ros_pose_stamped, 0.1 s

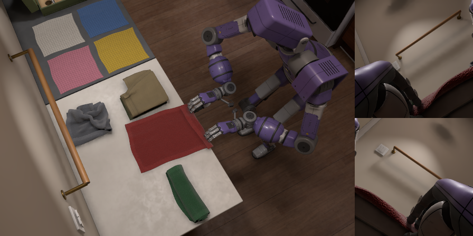R 517 -77 803, 85 3 -53, 53 0 85, 15, tips 16 32 125, 21 62 126, 4 61 126, -13 60 122. L 517 82 804, 85 -3 -53, -53 0 -85, 15, tips 16 -31 124, 21 -61 126, 4 -62 125, -13 -60 122. Base. Camera 961 620 2415, -20 -39 -90, -89 46 0
right_pose: {position: {x: 0.5172, y: -0.0769, z: 0.8026}, orientation: {x: 0.611, y: 0.626, z: 0.353, w: 0.333}}
right_gripper: {position: 0.0146}
right_thumb: {thumb_x: 0.0155, thumb_y: 0.0319, thumb_z: 0.1246}
right_index: {index_x: 0.0209, index_y: 0.0619, index_z: 0.1258}
right_middle: {middle_x: 0.0041, middle_y: 0.0612, middle_z: 0.1259}
right_ring: {ring_x: -0.0125, ring_y: 0.0599, ring_z: 0.1222}
left_pose: {position: {x: 0.5172, y: 0.0819, z: 0.8036}, orientation: {x: -0.612, y: 0.624, z: -0.353, w: 0.335}}
left_gripper: {position: 0.0154}
left_thumb: {thumb_x: 0.0156, thumb_y: -0.0308, thumb_z: 0.1240}
left_index: {index_x: 0.0215, index_y: -0.0608, index_z: 0.1261}
left_middle: {middle_x: 0.0039, middle_y: -0.0615, middle_z: 0.1252}
left_ring: {ring_x: -0.0129, ring_y: -0.0597, ring_z: 0.1218}
base: {forward: 0.0000, left: 0.0000, turn_left: 0.000}

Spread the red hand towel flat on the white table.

right_pose: {position: {x: 0.5190, y: -0.0771, z: 0.8037}, orientation: {x: 0.612, y: 0.626, z: 0.352, w: 0.332}}
right_gripper: {position: 0.0051}
right_thumb: {thumb_x: 0.0149, thumb_y: 0.0366, thumb_z: 0.1246}
right_index: {index_x: 0.0209, index_y: 0.0553, index_z: 0.1258}
right_middle: {middle_x: 0.0041, middle_y: 0.0551, middle_z: 0.1259}
right_ring: {ring_x: -0.0125, ring_y: 0.0539, ring_z: 0.1212}
left_pose: {position: {x: 0.5190, y: 0.0816, z: 0.8040}, orientation: {x: -0.613, y: 0.625, z: -0.352, w: 0.333}}
left_gripper: {position: 0.0069}
left_thumb: {thumb_x: 0.0150, thumb_y: -0.0338, thumb_z: 0.1240}
left_index: {index_x: 0.0215, index_y: -0.0531, index_z: 0.1251}
left_middle: {middle_x: 0.0039, middle_y: -0.0566, middle_z: 0.1252}
left_ring: {ring_x: -0.0129, ring_y: -0.0549, ring_z: 0.1217}
